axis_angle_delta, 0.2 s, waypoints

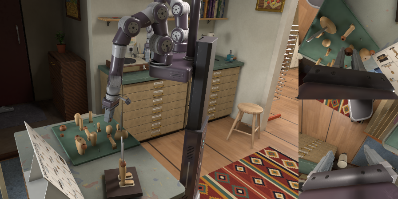R 306 -277 358, 0 0 -100, 0 100 0, 94. L 262 398 178, 17 2 -98, -2 100 2, 24. Base. Camera -376 1427 799, 34 -86 -39, -92 -38 4

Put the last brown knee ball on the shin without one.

right position: 0.0 0.0 0.0; rotation: -0.29 -0.96 0.03 0.1
left position: -3.6 4.0 2.0; rotation: 0.08 0.14 0.99 4.3; gripper: 2.0
base: 0.0 0.0 0.0
